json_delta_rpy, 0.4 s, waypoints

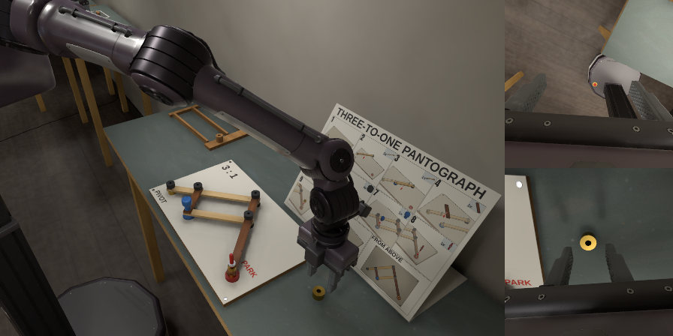R 244 -740 60, 0 0 -100, -21 -98 0, 42. L 430 291 355, 0 0 -100, 0 -100 0, 110. Base. Camera -227 -935 704, 63 50 -60, 61 -79 -1

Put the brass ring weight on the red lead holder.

{"right": {"position": {"x": -0.8, "y": 1.4, "z": -43.5}}, "left": {"position": {"x": -0.2, "y": 0.2, "z": 0.1}}, "base": {"forward": 0.0, "left": -0.1, "turn_left": 0.0}}
